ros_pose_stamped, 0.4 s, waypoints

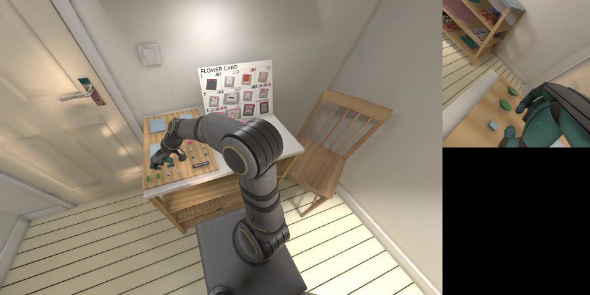R 404 259 46, 0 -1 -100, 7 100 -1, 13, tips 14 21 91, 14 58 92, 5 36 62. Base. Head -18 50. Camera 13 135 579, 61 -20 -77, -31 -95 0
pose: {position: {x: 0.4036, y: 0.2594, z: 0.0460}, orientation: {x: -0.033, y: -0.999, z: 0.006, w: 0.000}}
gripper: {position: 0.0135}
thumb: {thumb_x: 0.0144, thumb_y: 0.0209, thumb_z: 0.0905}
index: {index_x: 0.0141, index_y: 0.0576, index_z: 0.0916}
middle: {middle_x: 0.0055, middle_y: 0.0364, middle_z: 0.0625}
base: {forward: 0.0000, left: 0.0000, turn_left: 0.000}
head: {pan: -0.313, tilt: 0.873}

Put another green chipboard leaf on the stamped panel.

pose: {position: {x: 0.3943, y: 0.2982, z: 0.0373}, orientation: {x: -0.009, y: -1.000, z: 0.001, w: 0.000}}
gripper: {position: 0.0138}
thumb: {thumb_x: 0.0144, thumb_y: 0.0207, thumb_z: 0.0905}
index: {index_x: 0.0140, index_y: 0.0577, index_z: 0.0915}
middle: {middle_x: 0.0055, middle_y: 0.0364, middle_z: 0.0626}
base: {forward: -0.0001, left: -0.0004, turn_left: 0.000}
head: {pan: -0.311, tilt: 0.873}
